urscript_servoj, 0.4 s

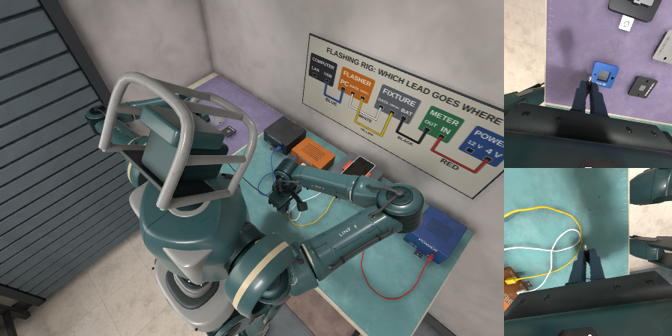R joints 104 22 -110 126 -87 71 11, 299 -49 74, -1 0 -100, -100 0 1, 9. L joints 95 100 -101 122 -94 84 -68, 305 443 74, 2 -1 -100, 100 0 2, 9. Torso joints 383. Base. Camera -64 -340 904, 39 48 -79, 72 -69 -6
servoj([1.8124, 0.3924, -1.9180, 2.2013, -1.5194, 1.2374, 0.1902]) # right
rq_move(235) # right
servoj([1.6569, 1.7425, -1.7656, 2.1237, -1.6423, 1.4664, -1.1804]) # left
rq_move(235) # left
set_torso([0.383])
set_base([0.000, 0.000, 0.0000])

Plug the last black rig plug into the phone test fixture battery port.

servoj([1.8110, 0.3999, -1.9176, 2.2057, -1.5228, 1.2324, 0.1875]) # right
rq_move(255) # right
servoj([1.6574, 1.7420, -1.7650, 2.1261, -1.6430, 1.4678, -1.1777]) # left
rq_move(255) # left
set_base([0.000, -0.027, -0.0019])
